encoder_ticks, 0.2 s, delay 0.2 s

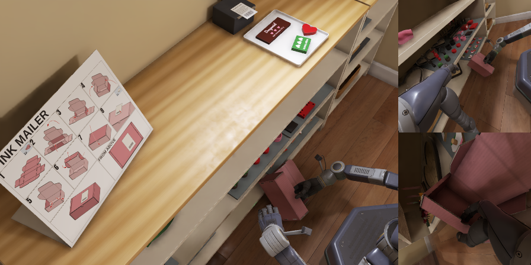R joints 48 14 -61 54 93 -49 34, 480 -34 156, 10 99 7, 59 -1 -81, 34, tips 15 22 124, 23 71 126, 6 71 125, -10 40 66, -21 39 60. L joints 74 55 -54 98 89 -102 -25, 403 296 443, -20 -19 -96, -71 71 1, 96, tips 15 36 106, 21 -130 107, 4 -130 108, -13 -131 104, -31 -125 83. Torso joints 24. Base. Camera 230 976 1816, 38 -49 -79, -78 -63 1
2599,2207,1349,2667,3106,1489,2431,34,15,22,124,23,71,126,6,71,125,-10,40,66,-21,39,60,2889,2673,1435,3165,3055,892,1769,96,15,36,106,21,-130,107,4,-130,108,-13,-131,104,-31,-125,83,24,0,0,2048

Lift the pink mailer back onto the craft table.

2600,2206,1349,2667,3105,1489,2431,22,15,29,124,23,64,126,6,66,125,-10,40,66,-21,39,60,2889,2673,1435,3165,3055,892,1769,96,15,37,106,21,-130,107,4,-130,108,-13,-131,104,-31,-125,83,24,0,0,2048
